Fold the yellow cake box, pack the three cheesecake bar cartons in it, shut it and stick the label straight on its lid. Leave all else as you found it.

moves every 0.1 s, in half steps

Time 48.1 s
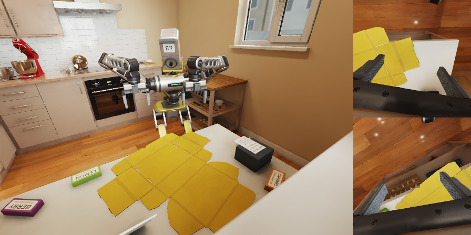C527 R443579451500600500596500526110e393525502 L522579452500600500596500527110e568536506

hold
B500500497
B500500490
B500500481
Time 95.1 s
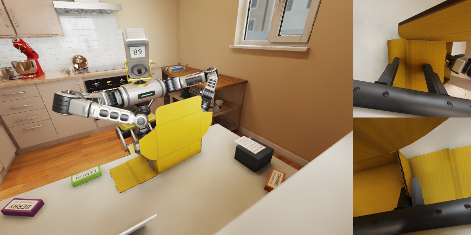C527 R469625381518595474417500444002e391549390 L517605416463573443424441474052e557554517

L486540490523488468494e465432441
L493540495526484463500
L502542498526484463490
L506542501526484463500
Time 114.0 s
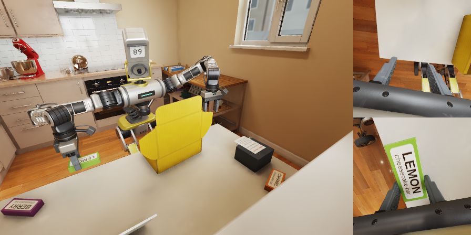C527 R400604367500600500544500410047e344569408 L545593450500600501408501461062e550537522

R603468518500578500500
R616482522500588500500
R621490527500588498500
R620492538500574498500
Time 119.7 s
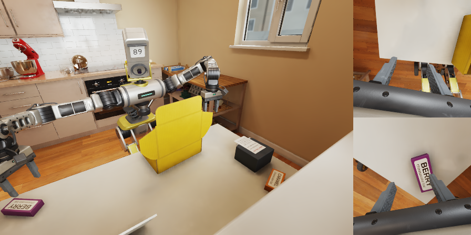C527 R364606340501600500487501401069e344569408 L545593450500600501408501461062e550537522

R408508453498486502500
R455502475498494502500
R488498492498498502500
hold
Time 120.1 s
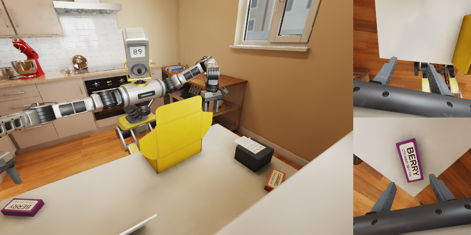C527 R355606336501600500492500400069e347567406 L545593450500600501408501461062e550537522

R502500498
R502518498
R502548498
R500566498
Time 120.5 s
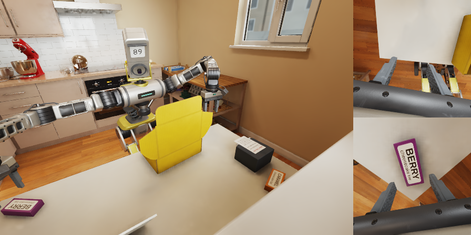C527 R355613336500600500492500400069e346568406 L545593450500600501408501461062e550537522

R500566498500498500500
R502556500
R500546500
R500530500
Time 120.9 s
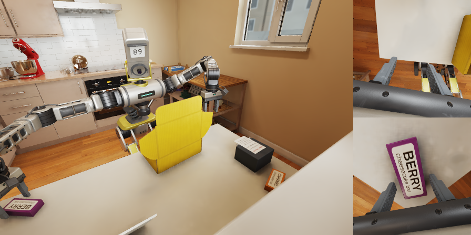C527 R355623335500600500492500400069e345571407 L545593450500600501408501461062e550537522

R500514500
hold
hold
R500498500500500500460
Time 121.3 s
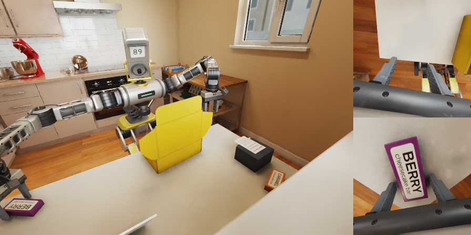C527 R355625335500600500492500400066e345571407 L545593450500600501408501461062e550537522

R500498500500500500460
R500500500500500500460
R500500500500500500490
R500500500500500500490
R500500500500500500490
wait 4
R500446500
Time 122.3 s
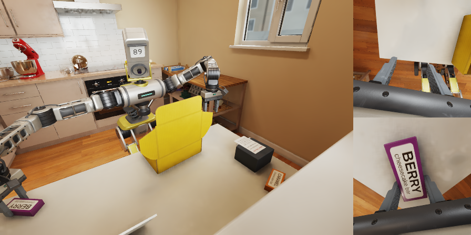C527 R355625336500600500492500400047e345571407 L545593450500600501408501461062e550537522

R504394501500502500500
R527382514500506500500
R554406527500510500500
R584442540500516500500
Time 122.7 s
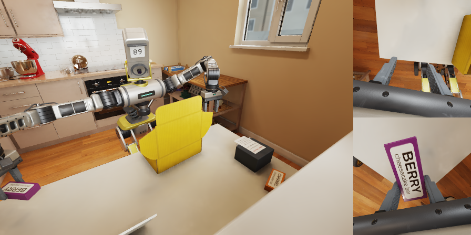C527 R361604338501600500488500401047e346568407 L545593450500600501408501461062e550537522

R607472552500522500500
R618490556502524500500
R618494558502524500500
R620496558502524500500e516480489
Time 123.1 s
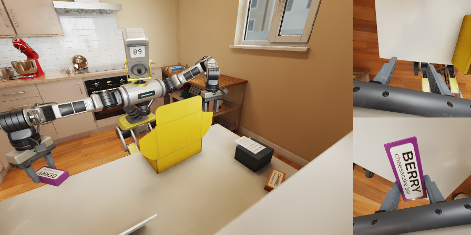C527 R384600349500600500472499404047e346568406 L545593450500600501408501461062e550537522

R620496558502524498500
R618494558500524498500
R618496560502524498500
R620494560502524498500
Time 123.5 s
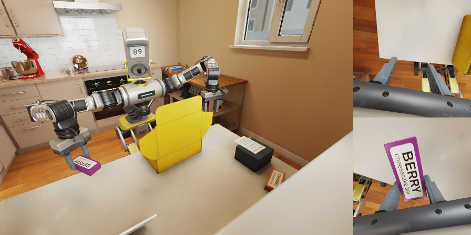C527 R409599362500600500456499410047e352562402 L545593450500600501408501461062e550537522

R620494560502524498500e560458469
R619496562500522498500e564454472
R615498565500522498500
R612500570502520500500
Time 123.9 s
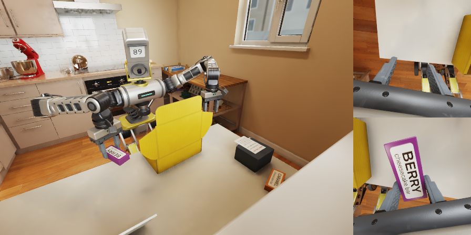C527 R434598375500600499441499419047e366553396 L545593450500600501408501461062e550537522

R611500574502520500500
R611500576500520498500
R609500576500520498500e596464491
R609500576502520498500e604462500
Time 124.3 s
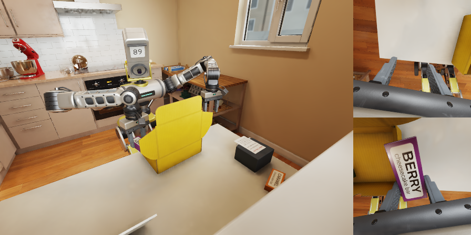C527 R455598388500600500431499427047e386546392 L545593450500600501408501461062e550537522

R609500576502520498500e607466507
R607506575500520498500
R602516571500520498500
R579548555500514498500
